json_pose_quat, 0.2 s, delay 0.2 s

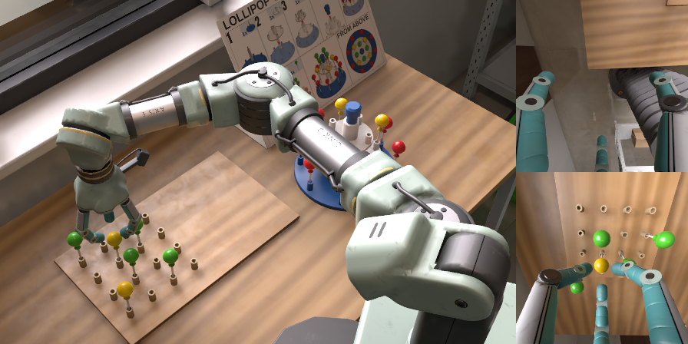R 577 -303 887, 0 0 -100, -55 84 0, 33, tips 0 -25 146, 21 12 147, -21 13 147. L 414 181 1103, 0 0 -100, 0 -100 0, 142, tips 0 82 147, 71 -41 147, -71 -41 147. Base. Camera 87 348 1887, 21 -64 -74, -95 -31 0
{"right": {"position": [0.577, -0.303, 0.887], "rotation": [0.001, -0.286, 0.958, -0.001], "gripper": 0.033, "thumb": [0.000, -0.025, 0.146], "index": [0.021, 0.012, 0.147], "middle": [-0.021, 0.013, 0.147]}, "left": {"position": [0.414, 0.181, 1.103], "rotation": [0.000, -1.000, 0.000, 0.001], "gripper": 0.142, "thumb": [0.000, 0.082, 0.147], "index": [0.071, -0.041, 0.147], "middle": [-0.071, -0.041, 0.147]}, "base": [0.000, 0.000, 0.000]}

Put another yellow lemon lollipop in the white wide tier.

{"right": {"position": [0.577, -0.304, 0.876], "rotation": [0.001, -0.288, 0.958, -0.001], "gripper": 0.034, "index": [0.021, 0.013, 0.147], "middle": [-0.022, 0.013, 0.147]}}
